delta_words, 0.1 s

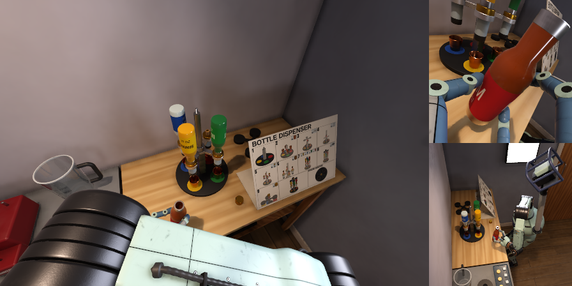R -122 591 212, 53 22 82, 80 17 -57, 63, tips 0 -33 145, 33 27 147, -34 26 147. Base. Camera 712, 0 73 68, 100 0 0

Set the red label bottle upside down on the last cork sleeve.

R left 2 up 46 away 9 tipaway 5 cw 12 tipleft 16 close 15t500527487i491479496m509479496 B500500500
